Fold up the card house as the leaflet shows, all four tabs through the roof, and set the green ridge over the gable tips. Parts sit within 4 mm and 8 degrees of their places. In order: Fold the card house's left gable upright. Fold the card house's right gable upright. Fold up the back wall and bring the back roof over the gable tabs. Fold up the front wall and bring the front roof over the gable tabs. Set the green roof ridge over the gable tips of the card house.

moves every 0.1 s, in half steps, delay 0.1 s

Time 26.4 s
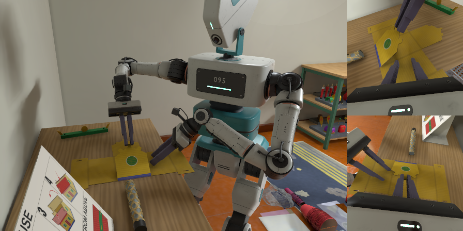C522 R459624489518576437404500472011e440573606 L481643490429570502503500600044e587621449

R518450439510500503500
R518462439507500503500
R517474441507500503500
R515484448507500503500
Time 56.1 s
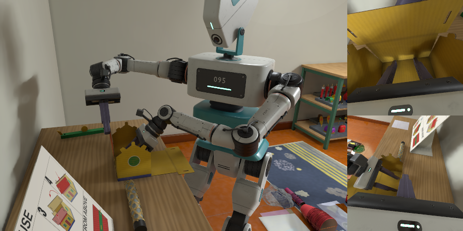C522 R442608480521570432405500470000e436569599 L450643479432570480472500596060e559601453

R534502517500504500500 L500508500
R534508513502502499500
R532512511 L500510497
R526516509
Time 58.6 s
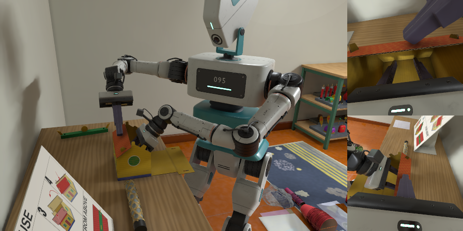C522 R452612484519569430404499474000e440571606 L450642479432571480471499596052e560601453

R500504500 L564484521500502500484
R500504500 L584484526499502498500e537500469
L594484529499504498495
L588484528500510500500
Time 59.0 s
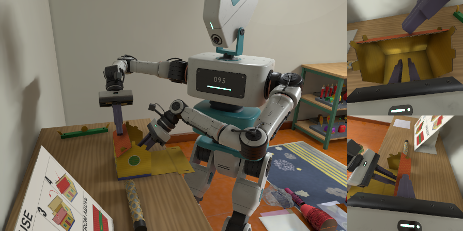C522 R452612484519570431404500473000e440571606 L463638483432570481473500596019e566602448

L578488528502518499495
L566490527500528497500
L557488526499534498500
L554488525499536498500
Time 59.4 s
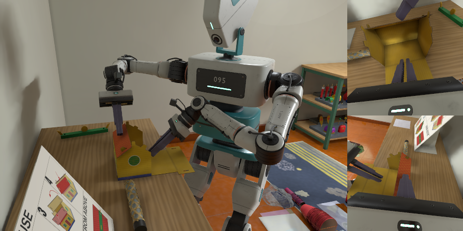C522 R452612484519570431404500473000e440571606 L481634489430570490486499599009e577602440

L553490526500536500491
L552490525502536499500
L548490523502536499500
L545496522501536502500e556472478
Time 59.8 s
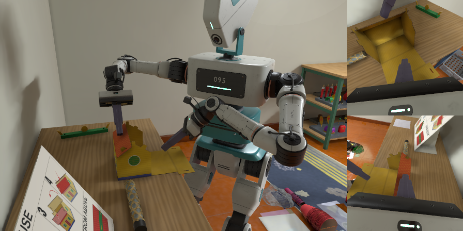C522 R452612484519570431404500473000e440571606 L493632495430570509513500599000e590598434

L544502525501536502500
L542506524502536503500
L542512524504536502500
L542512524504536502500
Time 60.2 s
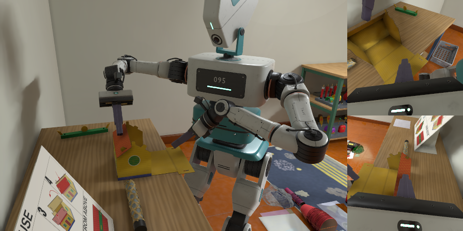C522 R452612484519570431404500473000e440571606 L503632500434569529540500592000e602593430

L539510524503538505500
L541510523503538505500
L539512521502536503500
L534516520502532503500
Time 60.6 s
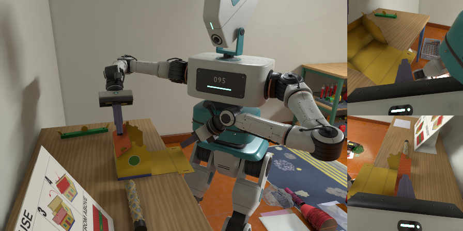C522 R452612484519570431404500473000e440571606 L512634506442566548564499577000e611590428

L525526519502526503500
L509554516501518502500e495524506
L493576515500510500500e481536511
R500504500 L486570512e481536511
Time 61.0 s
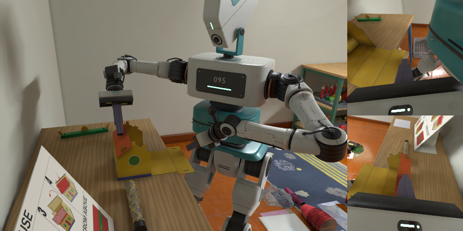C522 R452612484519570431404500473000e440571606 L517641509452564560577500563000e613592429

L487552506
L494528502
hold
hold
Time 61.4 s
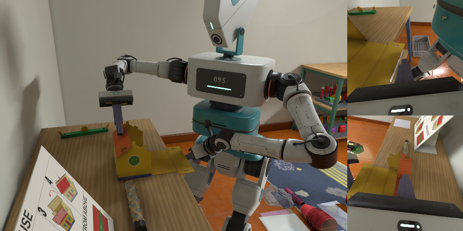C522 R452612484519570431404500473000e440571606 L515653511453564561579500562000e610599431

hold
L496500498
L493498497
L490496500
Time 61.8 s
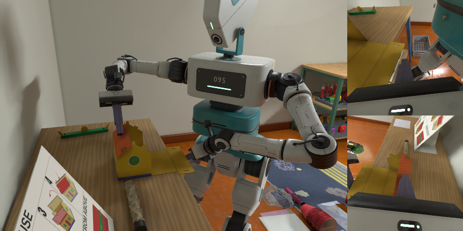C522 R452612484519570431404500473000e440571606 L515653511453564560578500562000e610599431

L490494500
L492484499
L494472499
L497460500500502500500
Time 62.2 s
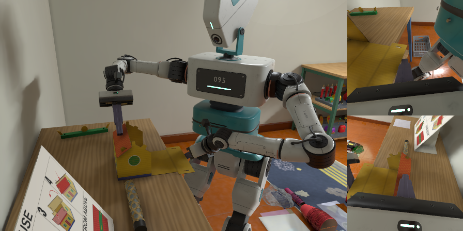C522 R452612484519570431404500473000e440571606 L513650511453564560578500562000e608597430

L496450498
L490444497500504500500
L487440495500506500500
L477436492500508500500
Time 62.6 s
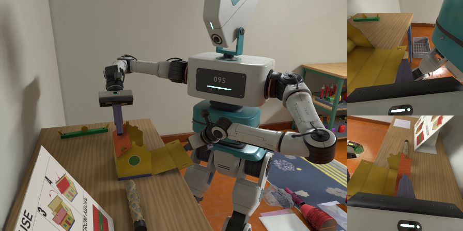C522 R452612484519570431404500473000e440571606 L512640511454565561580500560000e606593429

L470434489497510500500
L464436486497512500500
L460442484497512500500
L453448482497514500500
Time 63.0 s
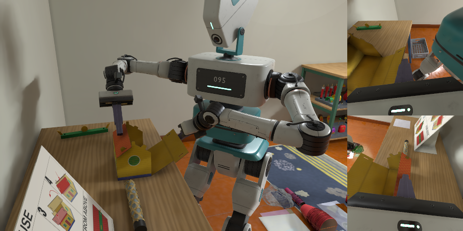C522 R452612484519570431404500474000e440571606 L506626509459566564584500554000e598586428

L446452479496516498500
L441458478496516498500
L441464478496516498500
L442472477494514499500
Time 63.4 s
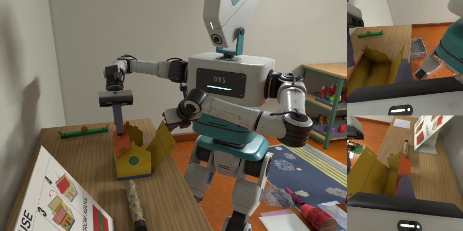C522 R452612484519570431404500474000e440571606 L493614504470568567591500541000e580579432

L445478477494512499500
L456486482497510500500
L466492487497508500500
L483496493
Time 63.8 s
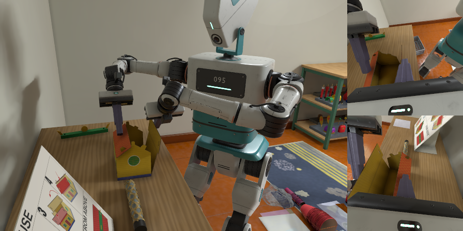C522 R452612484519570431404500474000e440571606 L483610500477570568594500533000e571576436

hold
hold
L492500496501502502500
L484500492500504500500
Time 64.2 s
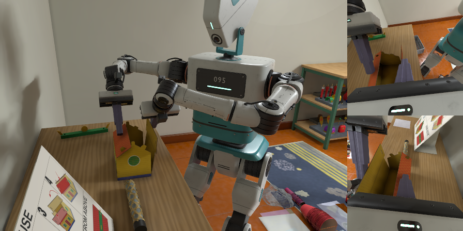C522 R452612484519570431404500473000e440571606 L481609499478571567595500531000e568575438

L478500486500506500500
L472498481500506500500
L467498481500506500500
L466500483498504501500
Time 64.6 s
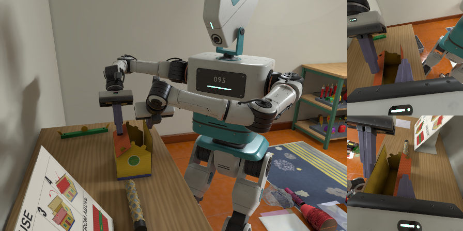C522 R452612484519570431404500473000e440571606 L477609496481570569596500527000e563575442

L466506487498502501500
L468512489
L474516491
L481516494
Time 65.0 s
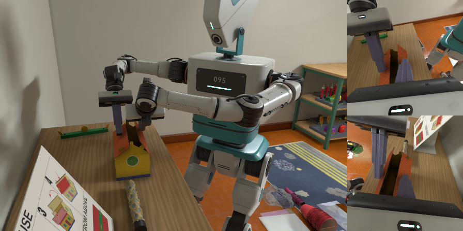C522 R451612484518570431403499474000e440571606 L470610494484570569597499524000e555574448

L489516495
L495514496
L498514497
L498516497
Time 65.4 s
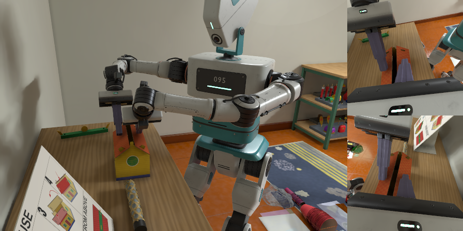C522 R451612484518570431403499474000e440571606 L468612493483570569597500524000e554575449

hold
hold
hold
R504490502 L500496497497498500540
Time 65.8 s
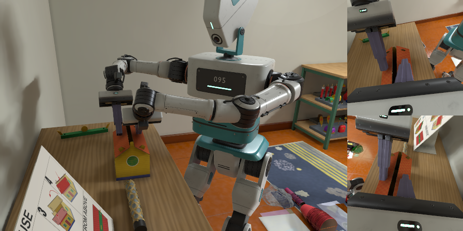C522 R451612484518570431403499474000e440571606 L468613493482570569597500525000e554575449

R504474502 L502478496497498500540
R502456499 L505454489499496498540
R500452500 L511442480499490498540
R500466500 L523456457500480500540
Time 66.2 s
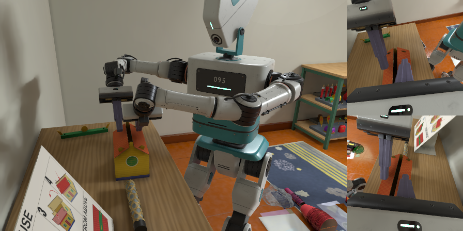C522 R452607484519570431404500473000e439571605 L468608492481570569597500526000e555572448

R499484498 L534476434500470500540
L539488424502466499526e590498440
R498498501500500500512 L539490424502468499500e589496450
R494492509500504500500 L539492426500468500500e583496459
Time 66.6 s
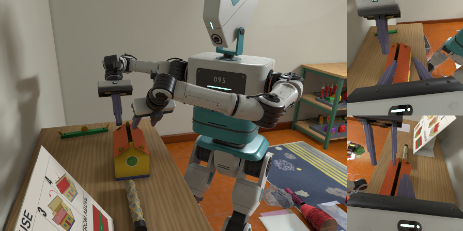C522 R452602484519570431404500473000e439570604 L475601479468571563589500546060e570570437

R488480518502512499526 L537494430500470500500
R474458536502522499500e513516522 L530496442502476499500
R460440550503530498514e517522525 L524498454502482499500
R454432559503536498500e517520520 L520500462500484500500
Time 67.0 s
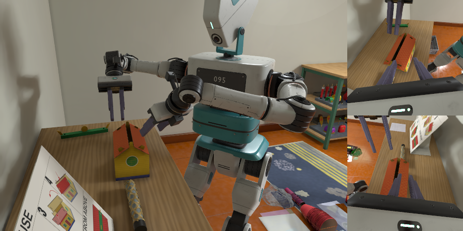C522 R447595490511571430401501485036e442573609 L483599463454570554575500566060e589570429

R454430559504536499515 L520500462500484500500
R455430561506536498500 L521502463500484500500
R452432563505538497507 L520502462500484500500
R452434563503538498500 L519500465499486498500
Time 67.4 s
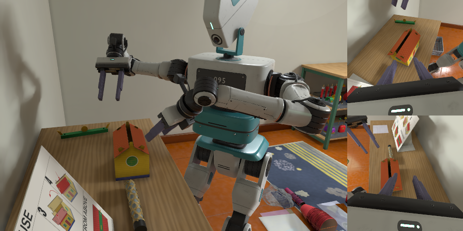C522 R438581502495573431400502510055e443574611 L487599455447570548568500574060e595570427

R452440563504536499500 L517500469500488500500
R453458562506536498500 L509500479500492500500
R453480562506538498500 L505502489500496500500
R453492565504538499500 L502500496
